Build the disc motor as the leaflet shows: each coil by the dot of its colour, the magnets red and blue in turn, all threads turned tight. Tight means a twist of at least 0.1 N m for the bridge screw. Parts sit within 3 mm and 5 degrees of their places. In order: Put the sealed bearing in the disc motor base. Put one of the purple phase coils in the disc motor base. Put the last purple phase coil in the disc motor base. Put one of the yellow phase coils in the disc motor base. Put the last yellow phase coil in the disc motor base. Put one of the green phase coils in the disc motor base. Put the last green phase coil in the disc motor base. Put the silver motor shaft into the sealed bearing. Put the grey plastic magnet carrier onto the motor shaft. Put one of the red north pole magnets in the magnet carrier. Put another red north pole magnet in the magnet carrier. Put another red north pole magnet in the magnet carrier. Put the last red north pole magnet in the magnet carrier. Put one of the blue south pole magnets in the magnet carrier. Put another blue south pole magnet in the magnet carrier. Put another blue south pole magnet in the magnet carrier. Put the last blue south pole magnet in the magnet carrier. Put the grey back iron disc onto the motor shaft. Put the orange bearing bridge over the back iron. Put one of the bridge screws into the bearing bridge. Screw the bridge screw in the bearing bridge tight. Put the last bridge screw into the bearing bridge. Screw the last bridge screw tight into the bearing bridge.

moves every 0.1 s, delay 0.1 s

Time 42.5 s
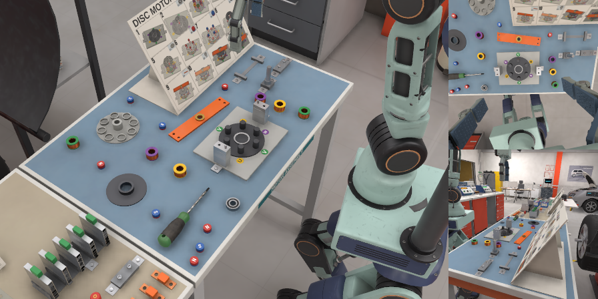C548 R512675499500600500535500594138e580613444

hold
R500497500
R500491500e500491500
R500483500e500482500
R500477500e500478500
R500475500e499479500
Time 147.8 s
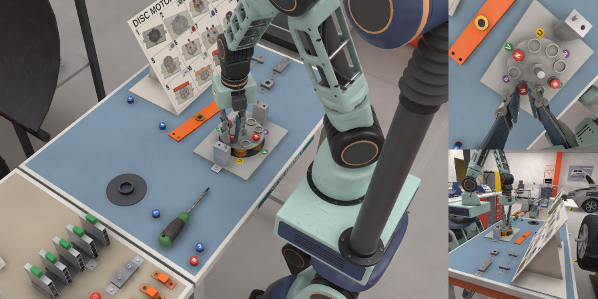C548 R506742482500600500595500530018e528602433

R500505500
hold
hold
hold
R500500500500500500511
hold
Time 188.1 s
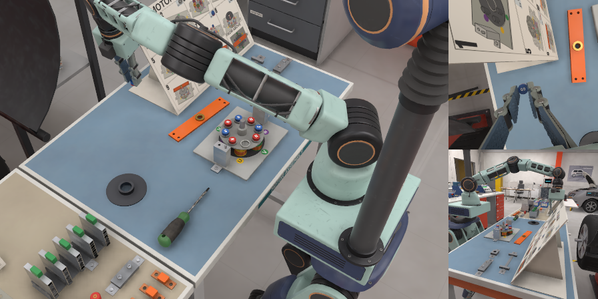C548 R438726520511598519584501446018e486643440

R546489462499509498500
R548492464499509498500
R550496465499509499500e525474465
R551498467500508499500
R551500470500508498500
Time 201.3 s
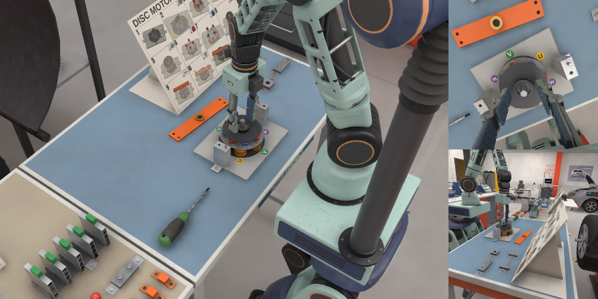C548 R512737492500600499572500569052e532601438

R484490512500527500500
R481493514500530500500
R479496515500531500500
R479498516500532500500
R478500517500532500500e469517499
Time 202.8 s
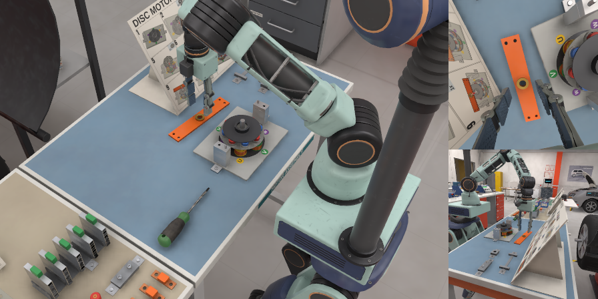C548 R483746514501600499574499433052e496628442

hold
hold
hold
R500505500
R500510500
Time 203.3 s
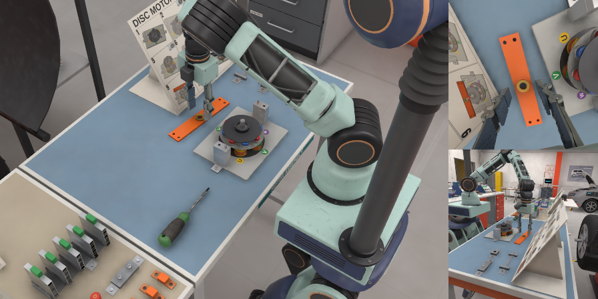C548 R483749514500600500574500433052e495629443

R500512500
R500511500
R500509500
R500506500
hold
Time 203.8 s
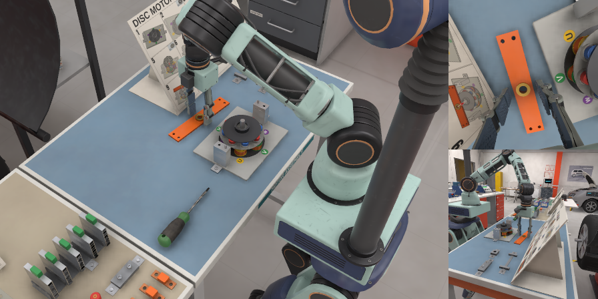C548 R483754514500600500574500433052e494632445

hold
R500500500
hold
R500500500500500500478
hold
R500501501
hold
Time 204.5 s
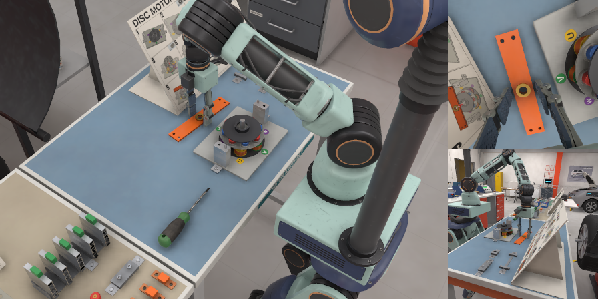C548 R483755514500600500574500433044e494632445

hold
R500501500
hold
hold
R500493500
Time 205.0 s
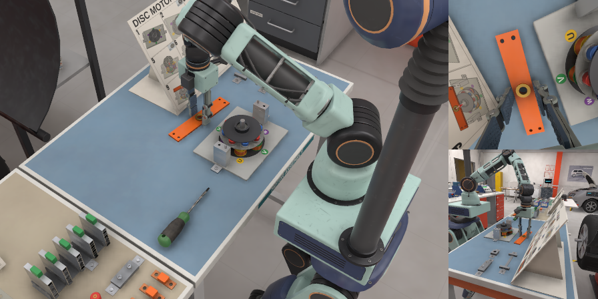C548 R483755514500600500574500433039e493632445

R500485500
R500475500e506491491
R501469499
R505464496499499499500
R511460493500498499500
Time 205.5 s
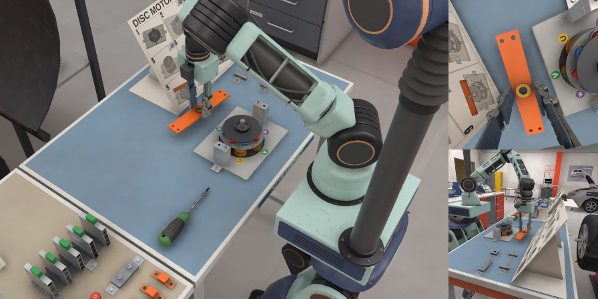C548 R483745514500600500574500433039e496627441

R521462485500497500500
R532469475499496500500e531469478
R540480470499495500500e534470477
R543491467500494499500
R541499469499495499500
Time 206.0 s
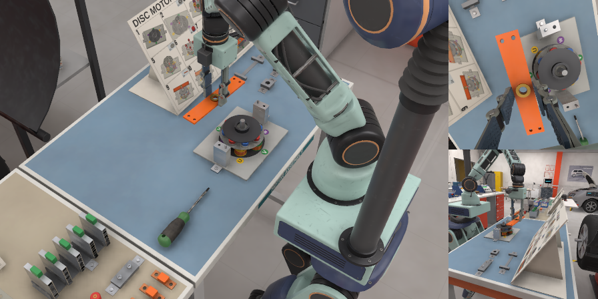C548 R496728504499600500578501438039e512611431

R535504473499496499500
R523509483499497499500
R513512491500498499500
R505509497
hold
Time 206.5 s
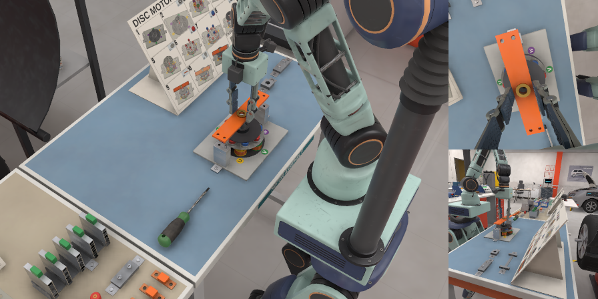C548 R512730492499600500582501443039e525603426

hold
hold
R500501500
R500503500
R500504500
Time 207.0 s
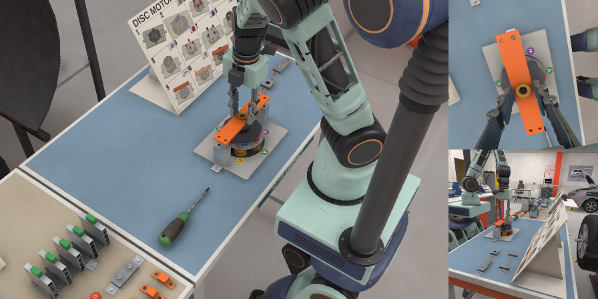C548 R512732492500600500582500443039e525604427

R500504500
R500504500
R500505500
R500505500
R500504500
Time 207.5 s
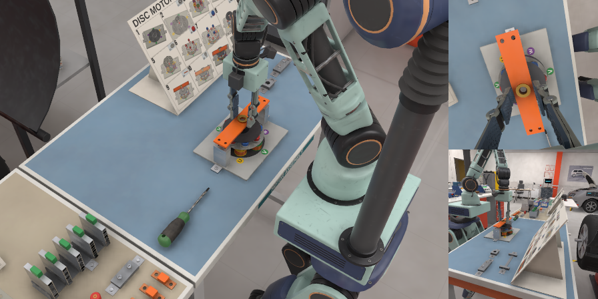C548 R513735492500600500582500443039e523605428

R500504500
R500504500
R500504500
R500504500
R500504500
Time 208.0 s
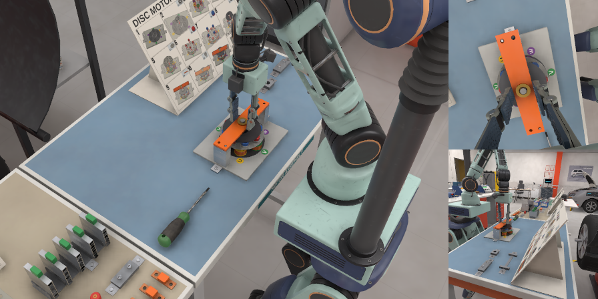C548 R513737492500600500582500443039e521606429

hold
R500500500
hold
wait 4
R500500500500500500510
hold
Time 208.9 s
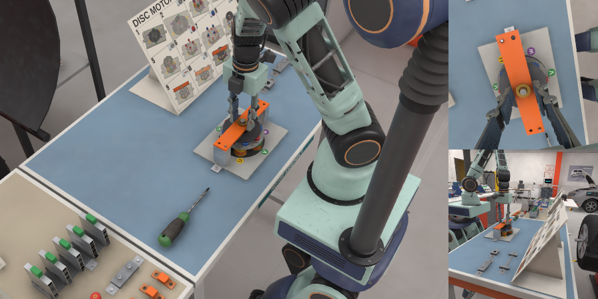C548 R513737492500600500582500443040e521606430

hold
hold
R500498500
R501491503
R504486509
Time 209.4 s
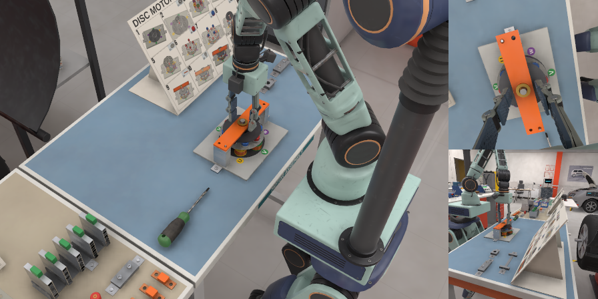C548 R513737492500600500582500443050e521606430

R510488524
R515492539
R519496550
R521498554500501500500
R522499555e485518543
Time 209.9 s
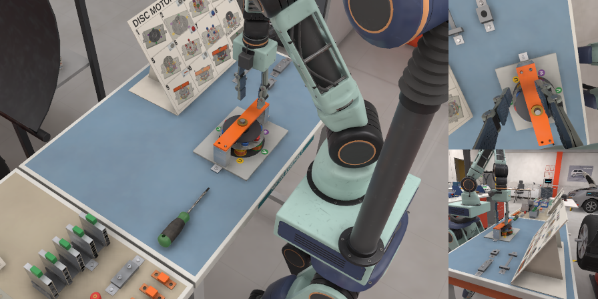C548 R520732511500600500582500443050e520607439

R522500556
R522501556
R522502556
R522503556
R522505554501501500500
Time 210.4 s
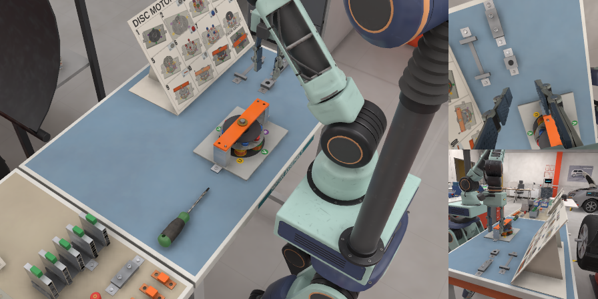C548 R532732542500600499582500443050e516618465

R521509554e506530545
R520514552
R516521543501500500500
R512525531
R506524517
